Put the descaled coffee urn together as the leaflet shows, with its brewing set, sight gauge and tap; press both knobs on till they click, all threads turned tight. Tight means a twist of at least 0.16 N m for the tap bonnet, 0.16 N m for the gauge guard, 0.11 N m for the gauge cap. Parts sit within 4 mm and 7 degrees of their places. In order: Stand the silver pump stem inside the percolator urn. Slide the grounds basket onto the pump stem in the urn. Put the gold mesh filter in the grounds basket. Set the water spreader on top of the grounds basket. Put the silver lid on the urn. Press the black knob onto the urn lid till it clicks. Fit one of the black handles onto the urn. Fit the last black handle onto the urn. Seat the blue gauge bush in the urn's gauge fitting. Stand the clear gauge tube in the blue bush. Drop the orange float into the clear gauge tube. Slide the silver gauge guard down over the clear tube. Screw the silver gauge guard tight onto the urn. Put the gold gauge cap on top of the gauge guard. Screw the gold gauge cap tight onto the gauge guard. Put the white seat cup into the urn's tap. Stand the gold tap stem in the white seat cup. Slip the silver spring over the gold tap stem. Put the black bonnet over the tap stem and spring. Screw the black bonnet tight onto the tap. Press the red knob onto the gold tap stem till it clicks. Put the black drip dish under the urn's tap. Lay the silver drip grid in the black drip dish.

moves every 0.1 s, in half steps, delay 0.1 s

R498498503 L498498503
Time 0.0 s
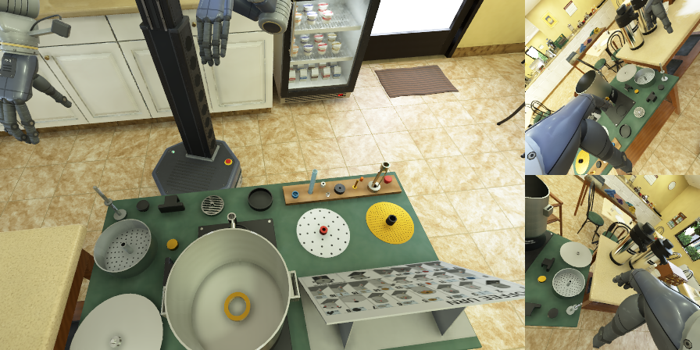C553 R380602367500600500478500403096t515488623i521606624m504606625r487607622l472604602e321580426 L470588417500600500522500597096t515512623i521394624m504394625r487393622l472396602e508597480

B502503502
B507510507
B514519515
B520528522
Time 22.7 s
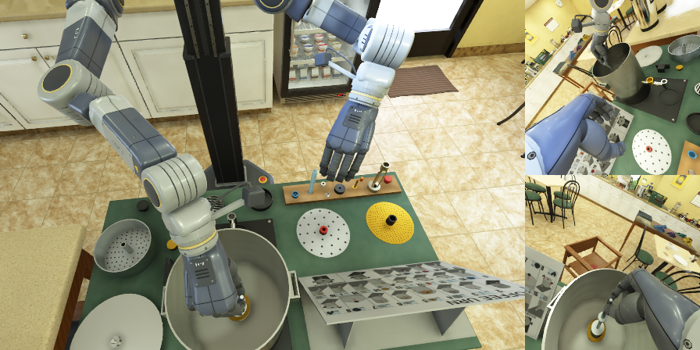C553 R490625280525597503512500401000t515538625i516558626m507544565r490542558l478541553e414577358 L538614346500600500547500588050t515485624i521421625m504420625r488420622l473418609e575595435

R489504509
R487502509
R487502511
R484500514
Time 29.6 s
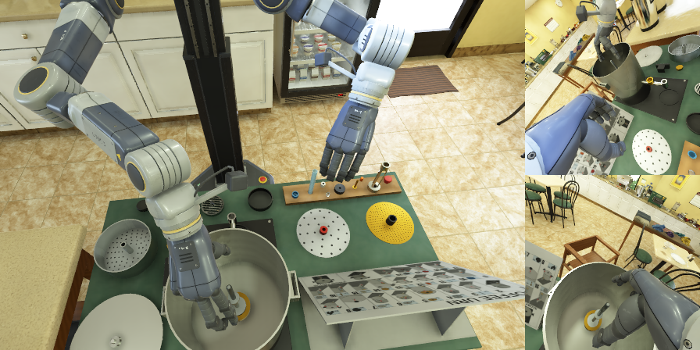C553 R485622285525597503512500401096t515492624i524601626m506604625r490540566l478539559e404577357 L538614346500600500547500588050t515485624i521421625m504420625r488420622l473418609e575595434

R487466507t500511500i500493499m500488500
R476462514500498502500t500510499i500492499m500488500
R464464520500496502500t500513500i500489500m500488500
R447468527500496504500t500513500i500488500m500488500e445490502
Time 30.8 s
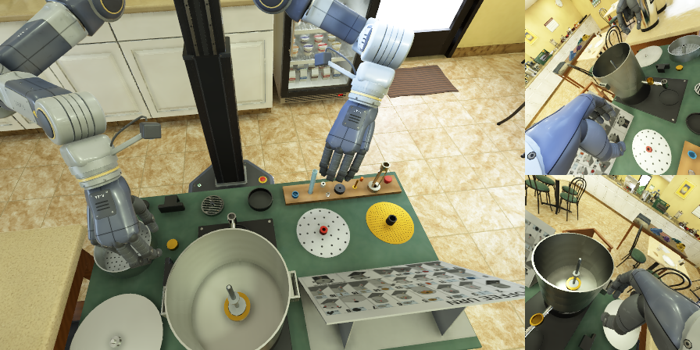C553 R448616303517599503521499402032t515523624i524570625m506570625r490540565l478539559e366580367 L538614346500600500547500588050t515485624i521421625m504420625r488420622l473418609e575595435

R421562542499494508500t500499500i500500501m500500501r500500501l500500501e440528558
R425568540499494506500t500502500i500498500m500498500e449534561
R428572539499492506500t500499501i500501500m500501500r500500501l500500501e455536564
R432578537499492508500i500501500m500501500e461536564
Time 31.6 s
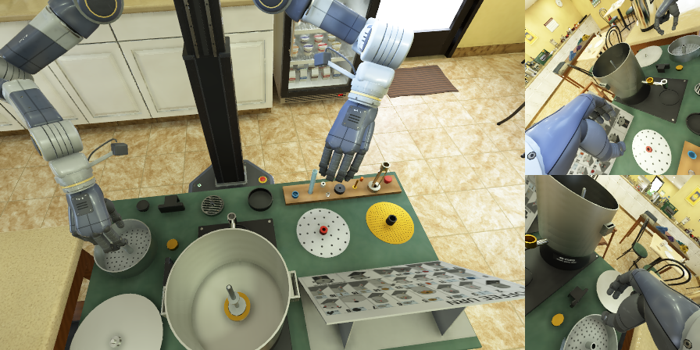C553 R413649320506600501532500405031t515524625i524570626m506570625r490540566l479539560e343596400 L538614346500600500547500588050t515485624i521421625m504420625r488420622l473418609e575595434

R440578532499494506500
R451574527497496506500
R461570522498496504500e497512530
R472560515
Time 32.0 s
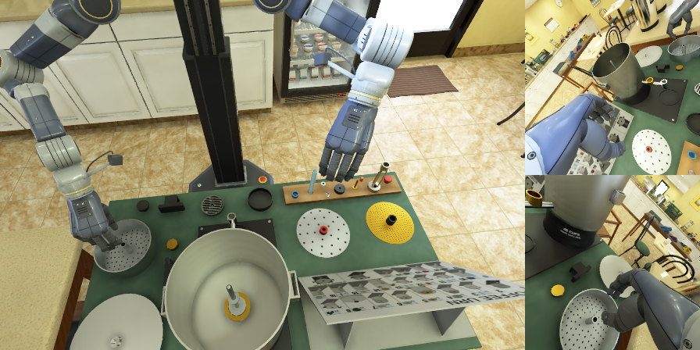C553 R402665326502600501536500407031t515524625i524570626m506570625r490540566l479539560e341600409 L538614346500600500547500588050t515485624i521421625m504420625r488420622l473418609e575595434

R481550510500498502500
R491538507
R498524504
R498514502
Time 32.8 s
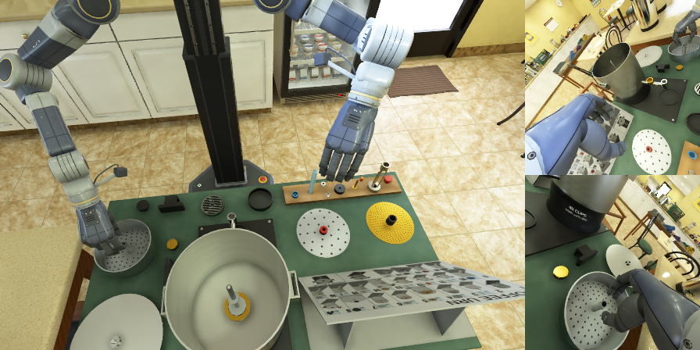C553 R398679328500600500538500407031t515524625i524570626m506570625r490540566l479539560e342604412 L538614346500600500547500588050t515485624i521421625m504420625r488420622l473418609e575595434

hold
hold
R502500500
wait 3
R500510500500502500500
R502520500
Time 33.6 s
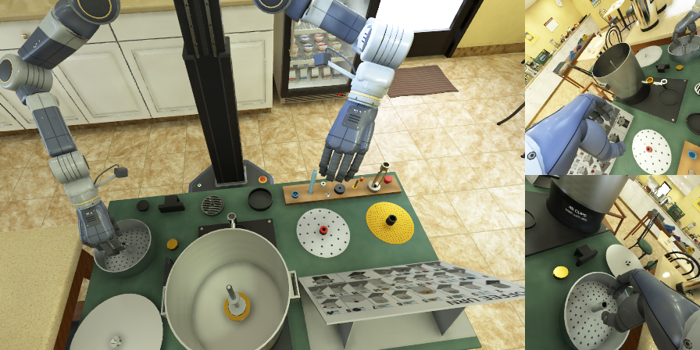C553 R398679328500600500537500407031t515524625i524570626m506570625r490540566l479539560e343605412 L538614346500600500547500588050t515485624i521421625m504420625r488420622l473418609e575595434

R502524500
R500526500500500502500
R500524500
R500518502
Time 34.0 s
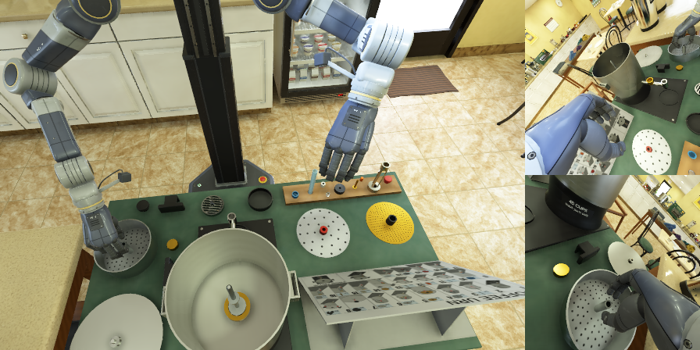C553 R398684328500600500537501407031t515524625i524570626m506570625r490540566l479539560e345607411 L538614346500600500547500588050t515485624i521421625m504420625r488420622l473418609e575595434

R500510504
hold
hold
Rt500506500i500495500m500496500
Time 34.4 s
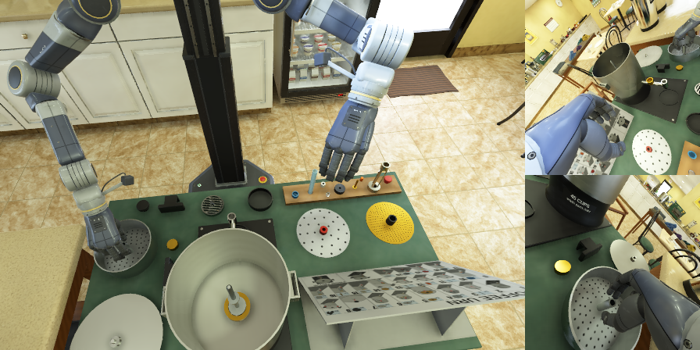C553 R398687328499600500537501407031t515524625i524570626m506570625r490540566l479539560e346608412 L538614346500600500547500588050t515485624i521421625m504420625r488420622l473418609e575595434

Rt500507500m500495500
Rt500506500i500494500m500495500
Rt500506500i500494500m500495500
Rt500505500i500494500m500495500
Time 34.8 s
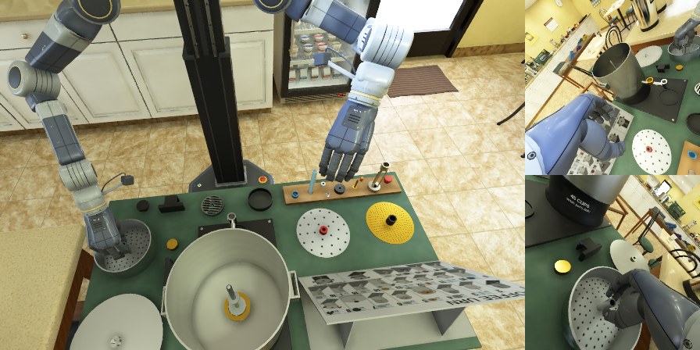C553 R398687328499600500537501407018t515531625i524564626m506565625r490540566l479539560e346608412 L538614346500600500547500588050t515485624i521421625m504420625r488420622l473418609e575595434

Rt500506500i500494500m500495500
Rt500500499i500494500m500495500
R500500500t500500499i500499499m500494499
Rt500507498i499497499m500498499
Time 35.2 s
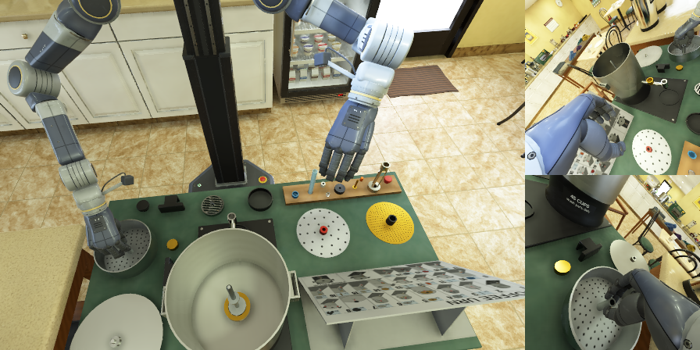C553 R398687328499600500537500407011t515532625i524558626m506558626r490540566l479539560e346608411 L538614346500600500547500588050t515485624i521421625m504420625r488420622l473418609e575595434

Rt501513497i499497499m500499499r500500498l500500498
Rt501516496i499495498m500498498r500500497
Rt501511497i499495498l501500497
Ri499494498r500500497
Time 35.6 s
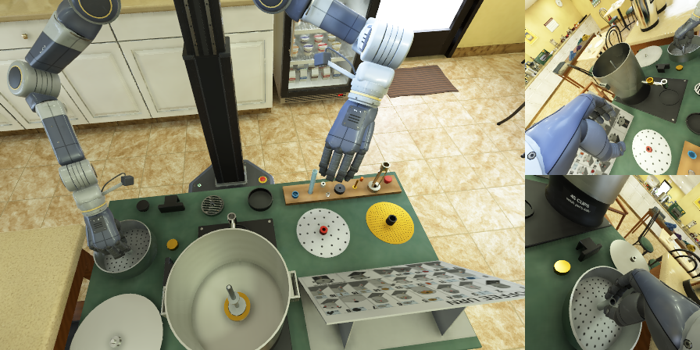C553 R398687328499600500537501407009t515535625i524559626m506560625r490540564l479539558e346608411 L538614346500600500547500588050t515485624i521421625m504420625r488420622l473418609e575595434

Rr500500497l501501497
hold
Rm499495498r500500497l500500498
Rl500500498
R500498502t501510497r500500497l500500498
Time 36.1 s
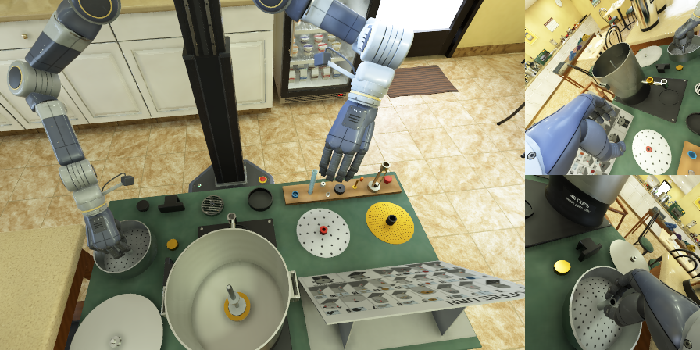C553 R398687328500600500537501407009t515535625i524559626m506560625r491540560l479540554e346608411 L538614346500600500547500588050t515485624i521421625m504420625r488420622l473418609e575595434

R500492502t501511497i499494498m500495498l500501498
R500486502r499501498
R500474502l500501499
R498462502i498494498
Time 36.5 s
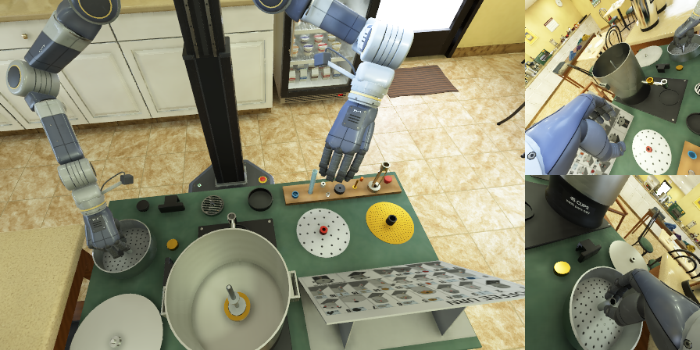C553 R398684328499600500537501407008t515536625i524558626m506560625r490541557l479541552e345607412 L538614346500600500547500588050t515485624i521421625m504420625r488420622l473418609e575595434

R500448502t501512497m500494498r500501499l500501499e484476496
R500440502t501512496i498493498m500494497e481470494
R500430502r500502499e481468494
R500424500e481466494
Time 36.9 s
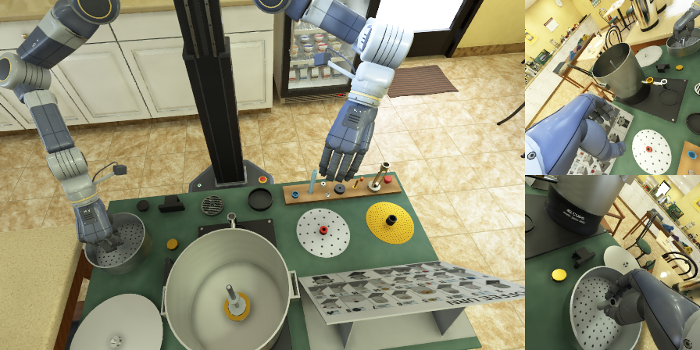C553 R398671328499600500537500407008t515536625i524558626m506560625r490542556l478542551e341602412 L538614346500600500547500588050t515485624i521421625m504420625r488420622l473418609e575595434

R502422500e483464492
R506424501e485464488
R510422497e488464481
R517422494e493466473
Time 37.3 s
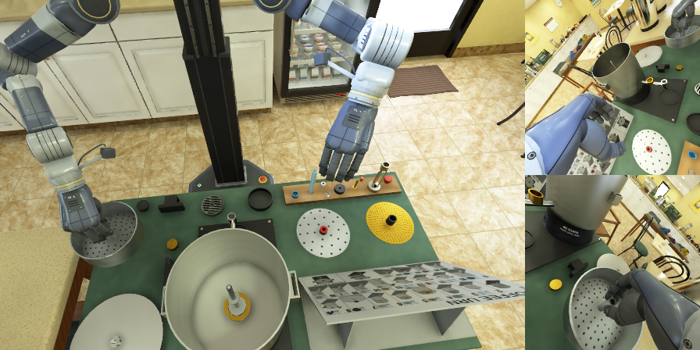C553 R399654327500600500537500407008t515536625i524558626m506560625r490543556l478542551e337594409 L538614346500600500547500588050t515485624i521421625m504420625r488420622l473418609e575595434

R528422487e498466462
R538422482e505466450
R549422477e515466439
R555420474e521464432
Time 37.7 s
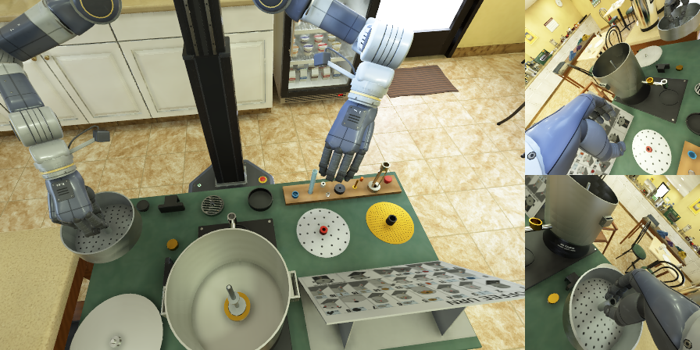C553 R406640324499600500537500407008t515536625i524558626m506560625r490543556l478542551e338588403 L538614346500600500547500588050t515485624i521421625m504420625r488420622l473418609e575595434

R563420471e530460425
R568422469e536456423
R570422467e544454424
R570424467e550454429
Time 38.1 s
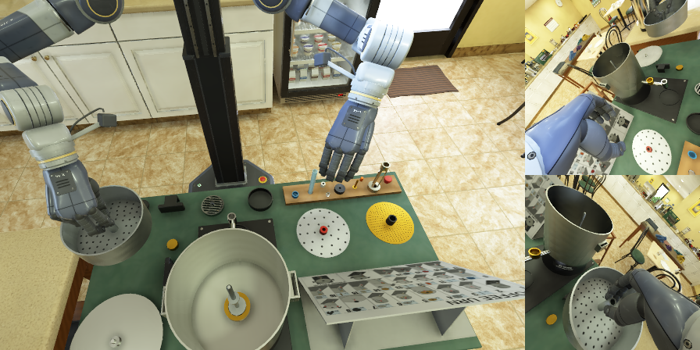C553 R422621316499600501537501407008t515536625i524558626m506560625r490543556l478542551e346577383 L538614346500600500547500588050t515485624i521421625m504420625r488420622l473418609e575595434

R572426465
R574432464
R578438462
R583446461498500500500e578464446
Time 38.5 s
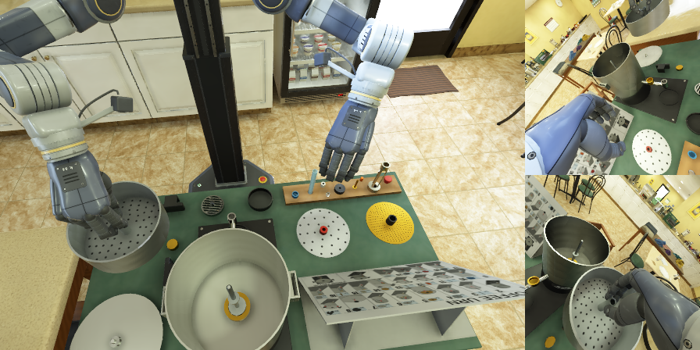C553 R436607308499600501537501407008t515536625i524558626m506560625r490543556l478542551e356570372 L538614346500600500547500588050t515485624i521421625m504420625r488420622l473418609e575595434

R587458459e588466449
R589468457e595474456
R593478456e601482462
R593486454e604486471
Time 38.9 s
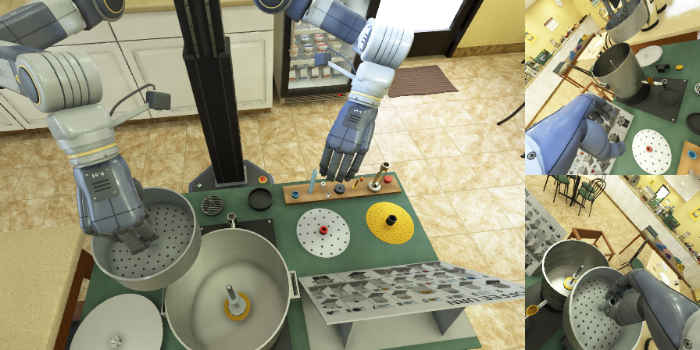C553 R459599297499600501537501407008t515536625i524558626m506560625r490543556l478542551e381562359 L538614346500600500547500588050t515485624i521421625m504420625r488420622l473418609e574595435

R589496455e603492481
R585504459e604500489
R572512465e593504496
R555520472e578504500
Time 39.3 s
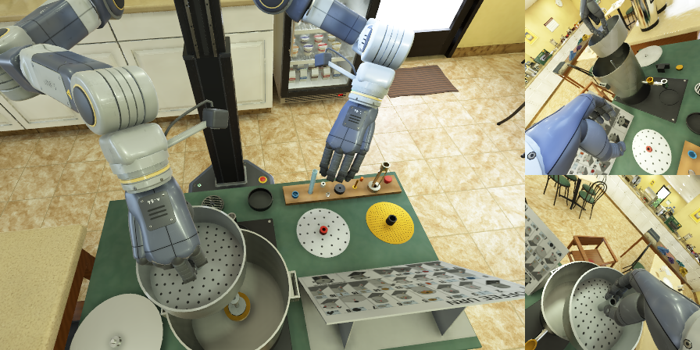C553 R477599289499600501537501407008t515536625i524558626m506560625r490543556l478542551e399560356 L538615346500600500547500588050t515485624i521421625m504420625r488420622l473418609e575595435

R536526480
R522530486
R507528493
R498522500
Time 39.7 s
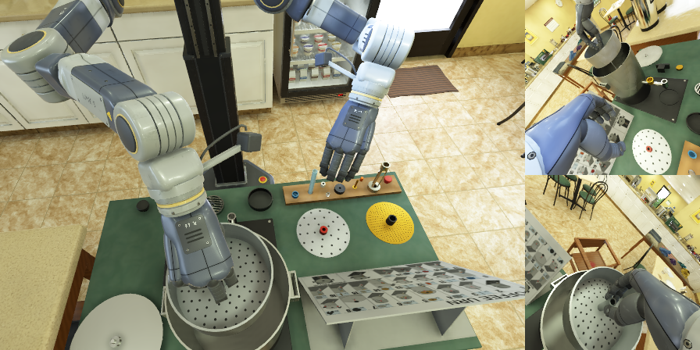C553 R485606284499600501537501407008t515536625i524558626m506560625r490543556l478542551e412563356 L538614346500600500547500588050t515485624i521421625m504420625r488420622l473418609e575595435

R496514502
R496508502
hold
R498498504
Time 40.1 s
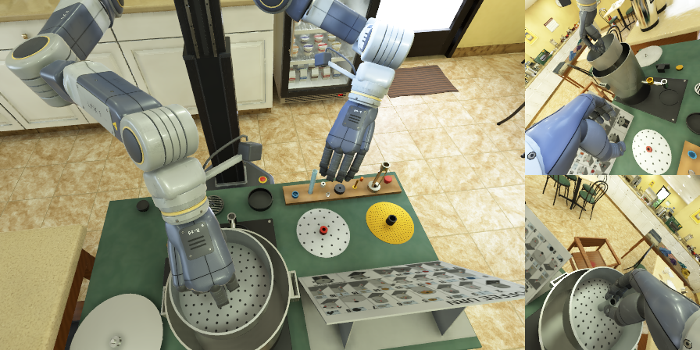C553 R485608284499600500537500407008t515536625i524558626m506560625r490543556l478542551e412564356 L538614346500600500547500588050t515485624i521421625m504420625r488420622l473418609e575595435

hold
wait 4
R496496504
hold
R496498504
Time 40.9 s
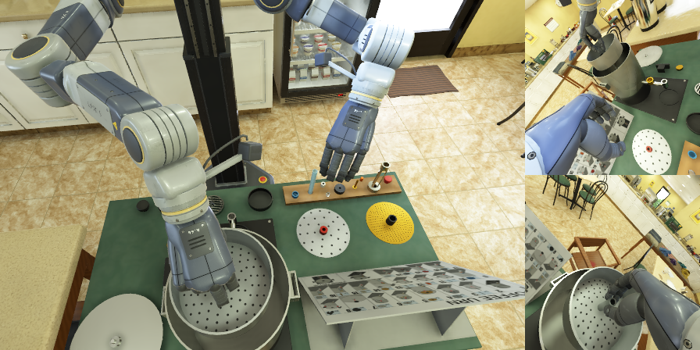C553 R485608284499600500537500407008t515536625i524558626m506560625r490543556l478542551e412564356 L538614346500600500547500588050t515485624i521421625m504420625r488420622l473418609e575595435

Rt500512496i499492497m500495498
hold
R500500504
R501508506
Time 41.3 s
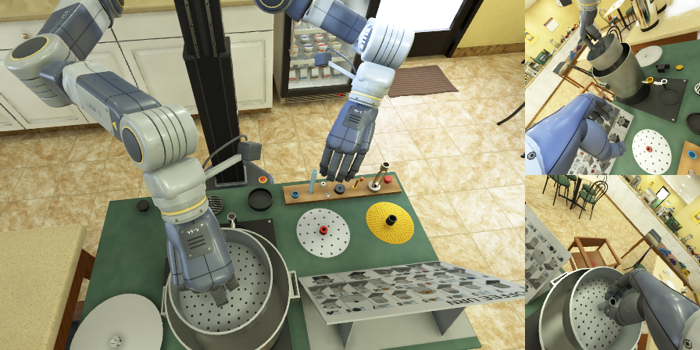C553 R485608284499600500537500407008t514536625i524557625m506560625r490543556l478542551e412564356 L538614346500600500547500588050t515485624i521421625m504420625r488420622l473418609e575595435

R503516506
R501520506
R500518504
R498514504
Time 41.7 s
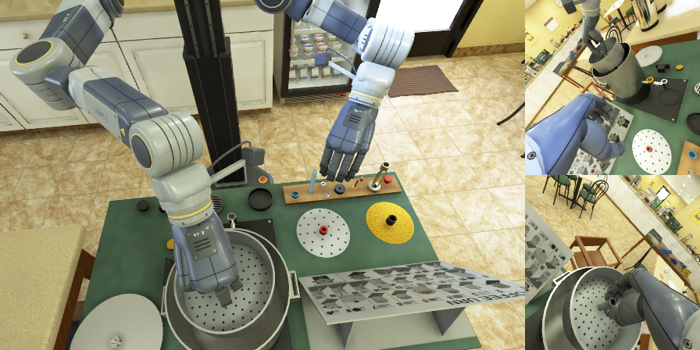C553 R486612285499600500537500407008t514536625i524557625m506560625r490543556l478542551e412566356 L538614346500600500547500588050t515485624i521421625m504420625r488420622l473418609e575595435

R498510504
R498506502
R498504502
hold
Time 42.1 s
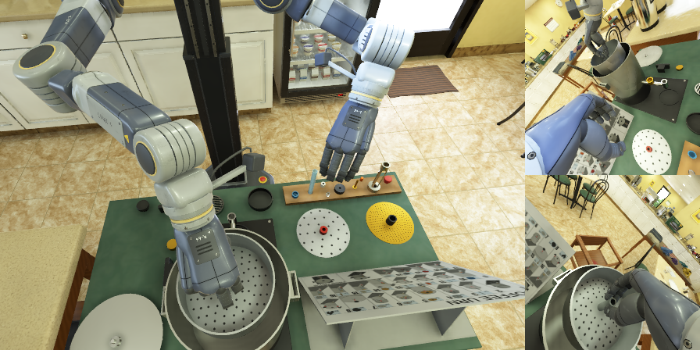C553 R486615285499600500537500407008t514536625i524557625m506560625r490543556l478542551e412568356 L538614346500600500547500588050t515485624i521421625m504420625r488420622l473418609e575595435

hold
hold
R496508504t502512497m500494498
R498518504
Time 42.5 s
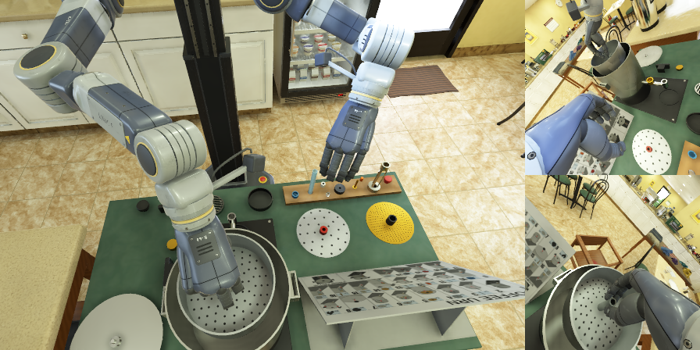C553 R486615285499600500537500407008t514536625i524557625m506560625r490543556l478542551e412568356 L538614346500600500547500588050t515485624i521421625m504420625r488420622l473418609e575595435

R498524504
R498524502
R498526502
R498526504e506508501
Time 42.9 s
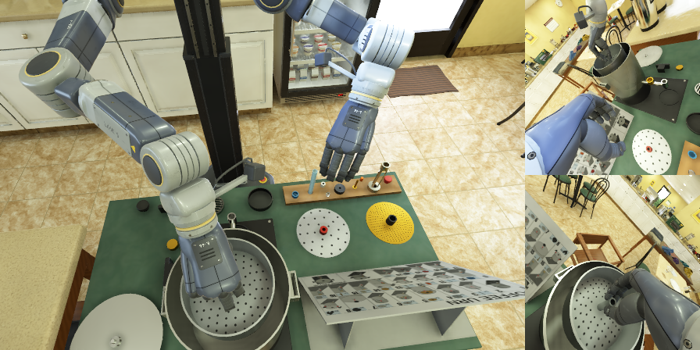C553 R486622285499600500537500407008t515536625i524557625m506560625r490543556l478542551e412571357 L538614346500600500547500588050t515485624i521421625m504420625r488420622l473418609e575595435

R496526504
R496522502
R496524502
R498526504
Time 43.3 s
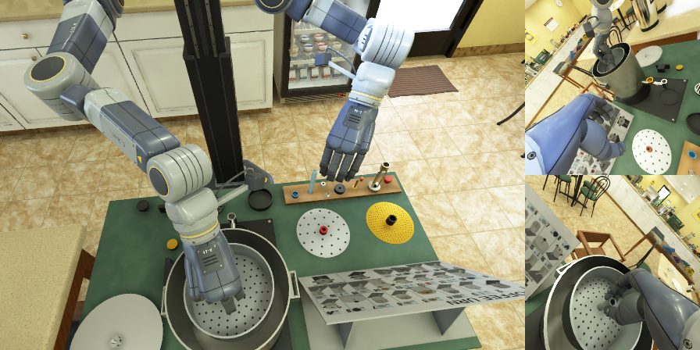C553 R486627285499600500537500407008t515536625i524557625m506560626r490543556l478542551e412573357 L538614346500600500547500588050t515485624i521421625m504420625r488420622l473418609e575595435

R498526504
R498522504
R498518504
R498512502t503512496m500494497
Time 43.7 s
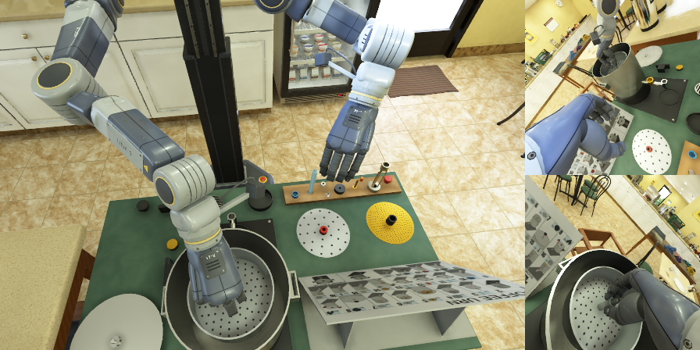C553 R486633285499600500537500407008t515536625i524557625m506560626r490543556l478542551e413576358 L538614346500600500547500588050t515485624i521421625m504420625r488420622l473418609e575595435

R498504502
hold
hold
Rt501506498i499497499m500497499
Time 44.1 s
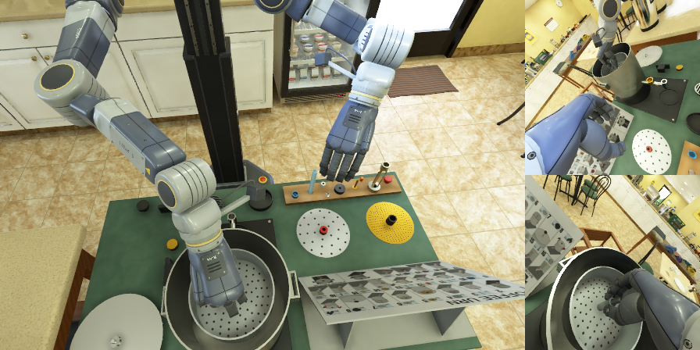C553 R486634285499600500537500407009t515535625i524558625m506560625r490543556l478542551e413577358 L538614346500600500547500588050t515485624i521421625m504420625r488420622l473418609e575595435

Rt499500500i500499500m500500501
Rt500499500i500502500m500502500
Rt500498500i500503500m500503500
Rt500497500i500504500m500504500
Rt500492500i500507500m500508500r500499502l500499501
Rt500492500i500508500m500507500r500497503l501497503
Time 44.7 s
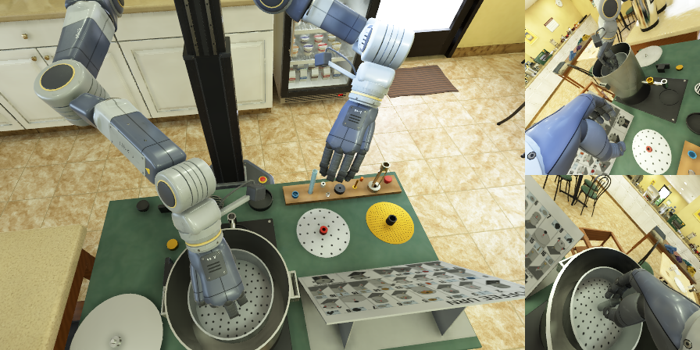C553 R486634285499600500537500407018t515530625i524563626m506565626r490543556l478541551e413577358 L538614346500600500547500588050t515485624i521421625m504420625r488420622l473418609e575595435

Rm500503500r500498506l500498505
Rt500498499i499503500r500499504
Rl500500502
Rr500500502l501500502
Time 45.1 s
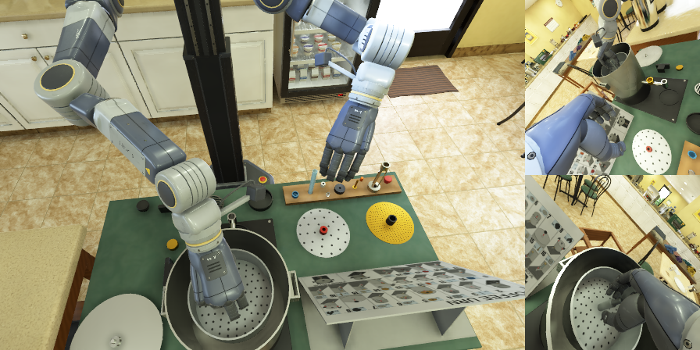C553 R486634285499600500537500407028t515525624i523568626m506568626r490540562l479539557e413577358 L538614346500600500547500588050t515485624i521421625m504420625r488420622l473418609e575595435

hold
Rr500500502
Rr500500502l500500502
Rr500500502
Rr500500502l500500502
hold
Lt500501500i500499500
Lt500507501i501492502m500496501r500506498l500501500
Lt500516501i501484501m501487501r500523488l502516498
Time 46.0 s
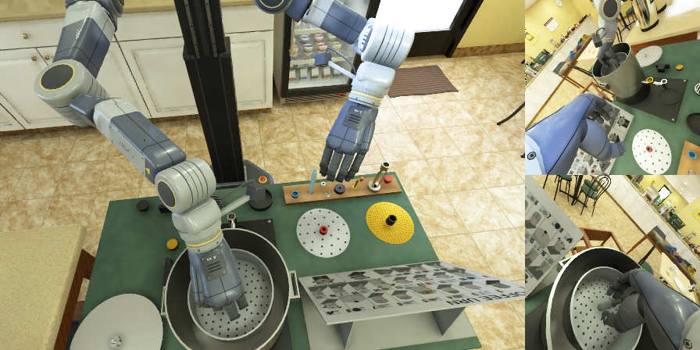C553 R486634285499600500537500407028t515525624i523568626m506568626r490540566l479539560e413577358 L538614346500600500547500588051t515486625i521420625m504420625r488420622l473418609e575595434

Lt500522499i502478499m502479500r502539465l506538483
Lt500519497i502485498m502479499r502530455l506540461
Li502490498m501486499r502514460l503523457
Lt500505499i501496499l500504472
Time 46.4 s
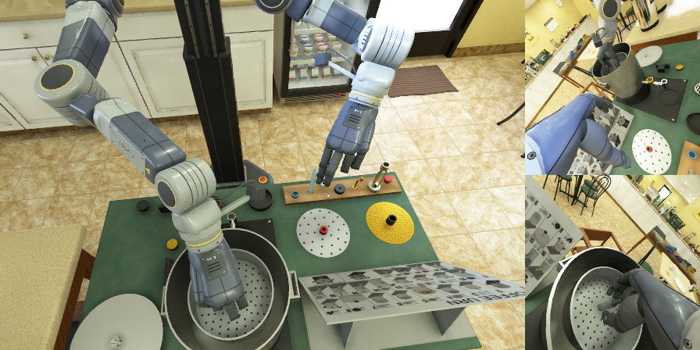C553 R486634285499600500537500407028t515525624i523568626m506568626r490540566l479539560e413577358 L538614346500600500547500588096t515509624i523397625m506397626r489460580l479461580e575595435

Ll500499488
hold
Ll501500498
R498496504 L498494502
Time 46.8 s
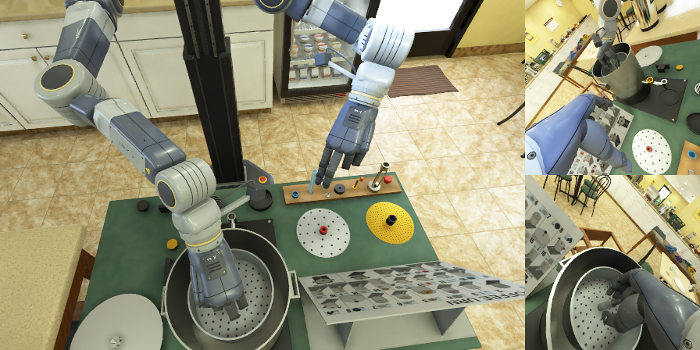C553 R486634285499600500537500407028t515525624i523568626m506568626r490540566l479539560e413577358 L538614346500600500547500588096t515512623i524394624m506394626r490460567l479461560e575595435

R498488504e504486500 L498486502e500488496
R496474502e504472500 L498474502e500474498
R496460502e504462500 L498462504e500462498
R498450504e504458500 L498452504e500456496
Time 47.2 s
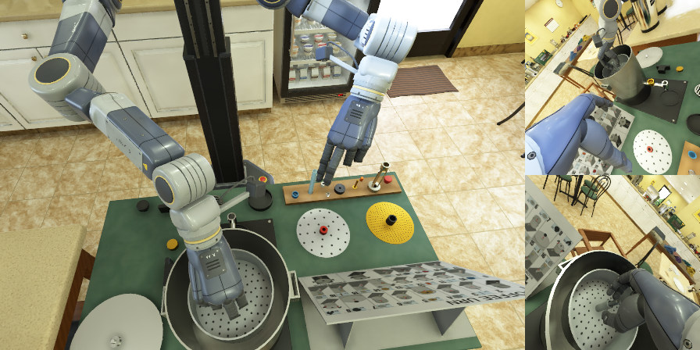C553 R486629285499600500537500407028t515525624i523568626m506568626r490540566l479539560e413571358 L538609346500600500547500588096t515512623i524394624m506394626r490460567l479461560e575590434

R498446504e504454500 L498446502e503452494
R498452502e504456500 L498452502e501454494
R498458502e504460500 L498458502e500460496
R498462504e504466500 L496462502e498464496
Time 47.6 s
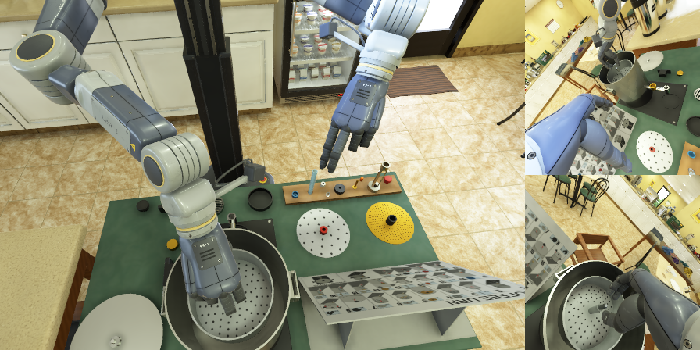C553 R486619285499600500537500407028t515525624i523568626m506568626r490540566l479539560e413562357 L538599346500600500547500588096t515512623i524394624m506394626r490460567l479461560e575580434

R498462504e504464500 L496460502e498462496
R496460504e504462500 L498458502e498460498
R496454504e504458500 L498456504e500458498
R498458504e504460500 L498458504e500458498
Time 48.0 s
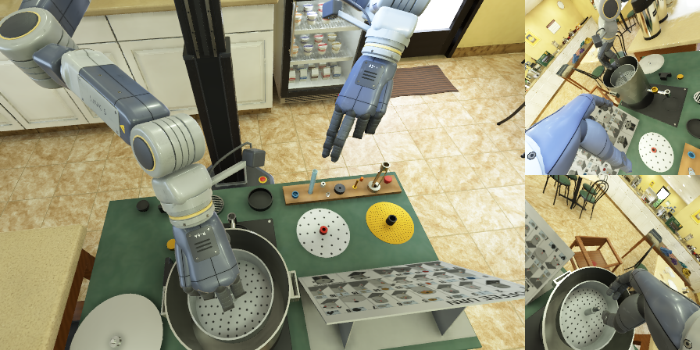C553 R486610285499600500537500407028t515525624i523568626m506568626r490540566l479539560e413553357 L538590346500600500547500588096t515512623i524394624m506394626r490460567l479461560e575571434

R498460502e506462501 L498460502e500460496
R498462502e506464501 L498462502e498462496
R498460504e504464500 L498460502e498462496
R498460504e504462500 L496460502e498462496
